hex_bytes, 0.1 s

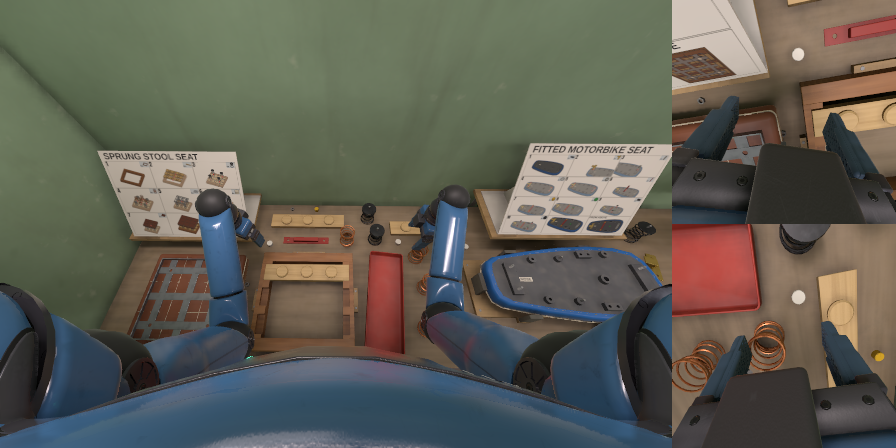R 272 743 417, -19 98 5, 1 -4 100, 78. L -289 699 388, 2 99 15, 93 4 -36, 94. Base. Head 0 58. Camera 859, 0 85 53, 100 0 0

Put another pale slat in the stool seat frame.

7348BE7C87DB8037F82A48A487D80E7F77EE8E6000800800800800800
